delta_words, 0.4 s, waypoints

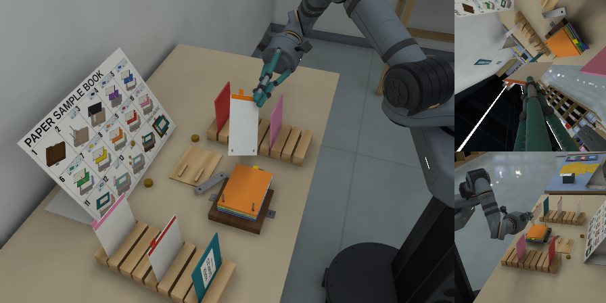R 73 596 762, -45 27 -85, 10 96 25, 6. Base. Camera 832, 0 72 70, 100 0 0

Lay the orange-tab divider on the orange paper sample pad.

R right 27 down 16 near 44 tipnear 20 cw 15 tipright 15 close 6
